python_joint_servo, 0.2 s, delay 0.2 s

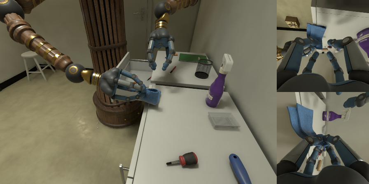R joints 63 72 -118 86 15 23 95, 801 -231 887, 60 76 -26, 67 -30 68, 6, tips 0 -11 181, 11 -2 180, 0 15 178, -16 5 180. L joints 30 80 -104 107 44 -51 9, 743 -84 942, 50 -41 -76, 3 89 -46, 50, tips 0 35 179, 35 0 179, 0 -35 179, -35 0 179. Torso joints 352. Camera 1188 -504 1223, -67 45 -59, 56 83 -1
right.servo_j([1.100, 1.255, -2.068, 1.492, 0.259, 0.397, 1.656])
right.gripper.move(0.006)
right.move_thumb(0.000, -0.011, 0.181)
right.move_index(0.011, -0.002, 0.180)
right.move_middle(0.000, 0.015, 0.178)
right.move_ring(-0.016, 0.005, 0.180)
left.servo_j([0.520, 1.397, -1.811, 1.859, 0.770, -0.893, 0.159])
left.gripper.move(0.050)
left.move_thumb(0.000, 0.035, 0.179)
left.move_index(0.035, 0.000, 0.179)
left.move_middle(0.000, -0.035, 0.179)
left.move_ring(-0.035, 0.000, 0.179)
torso.move(0.352)

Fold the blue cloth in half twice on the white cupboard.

right.servo_j([1.075, 1.250, -2.090, 1.414, 0.388, 0.456, 1.848])
right.gripper.move(0.000)
right.move_thumb(0.000, 0.009, 0.169)
right.move_index(-0.013, 0.000, 0.164)
right.move_middle(0.000, -0.006, 0.165)
right.move_ring(0.009, 0.000, 0.164)
left.gripper.move(0.051)
left.move_index(0.034, 0.000, 0.178)
left.move_middle(0.000, -0.035, 0.178)
left.move_ring(-0.036, 0.000, 0.179)
